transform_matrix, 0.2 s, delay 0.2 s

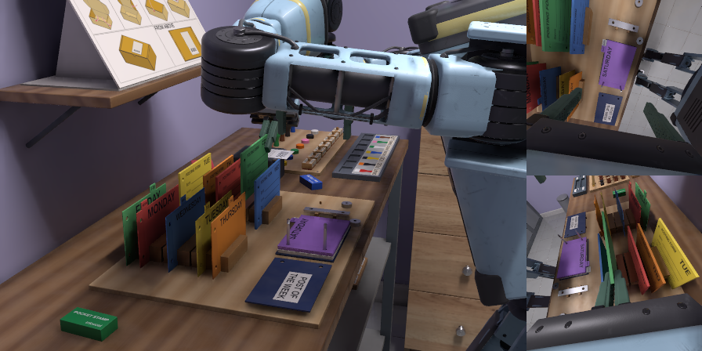R 495 -175 997, 0 76 -65, 100 1 0, 4. L 336 20 1091, 0 0 -100, -100 -1 0, 110. Base. Camera 73 1080 1357, 31 -90 -31, -95 -32 0
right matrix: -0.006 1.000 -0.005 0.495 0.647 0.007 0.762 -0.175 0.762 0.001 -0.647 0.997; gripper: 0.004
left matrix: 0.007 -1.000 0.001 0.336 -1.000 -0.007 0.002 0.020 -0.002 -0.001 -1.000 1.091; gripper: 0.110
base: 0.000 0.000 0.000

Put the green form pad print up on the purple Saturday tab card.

right matrix: -0.006 1.000 -0.005 0.495 0.645 0.008 0.764 -0.176 0.764 0.001 -0.645 1.013; gripper: 0.000
